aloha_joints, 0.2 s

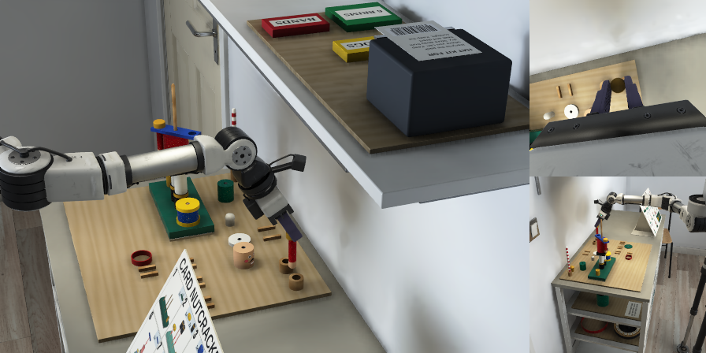R joints 71 86 -89 76 -97 61 6, 863 -334 138, 50 0 -87, -1 -100 0, 25. Torso joints 678. Base. Camera 351 -1685 1044, 28 83 -48, 95 -32 -1
[1.238, 1.499, -1.549, 1.322, -1.694, 1.056, 0.105, 0.23, 0.678, 0.000, 0.000, 0.000]

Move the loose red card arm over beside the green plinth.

[1.289, 1.528, -1.533, 1.460, -1.675, 1.087, 0.124, 0.21, 0.678, 0.000, 0.000, 0.000]
